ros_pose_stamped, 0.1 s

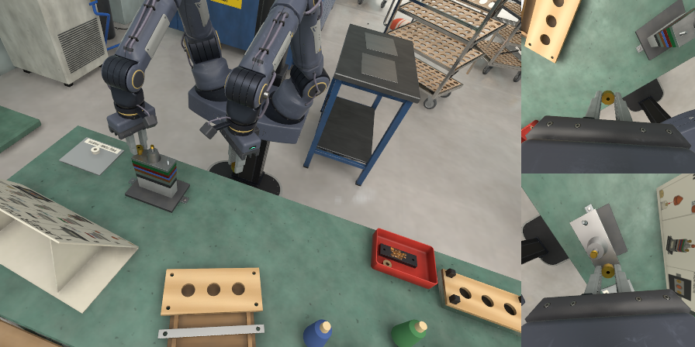R 524 -177 973, 0 1 -100, 94 -34 0, 22. L 519 108 1032, 0 0 -100, -63 -77 0, 22. Base. Camera 1032 253 1576, -68 -10 -73, -30 94 16
right_pose: {position: {x: 0.5241, y: -0.1766, z: 0.9725}, orientation: {x: -0.818, y: -0.576, z: -0.001, w: 0.003}}
right_gripper: {position: 0.0223}
left_pose: {position: {x: 0.5189, y: 0.1082, z: 1.0316}, orientation: {x: 0.942, y: -0.336, z: 0.000, w: 0.000}}
left_gripper: {position: 0.0223}
base: {forward: 0.0000, left: 0.0000, turn_left: 0.000}

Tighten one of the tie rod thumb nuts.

right_pose: {position: {x: 0.5237, y: -0.1768, z: 0.9728}, orientation: {x: -0.931, y: -0.364, z: 0.003, w: 0.001}}
right_gripper: {position: 0.0000}
left_pose: {position: {x: 0.5187, y: 0.1080, z: 1.0319}, orientation: {x: 0.942, y: -0.336, z: 0.000, w: 0.000}}
left_gripper: {position: 0.0000}
base: {forward: -0.0001, left: 0.0000, turn_left: 0.000}
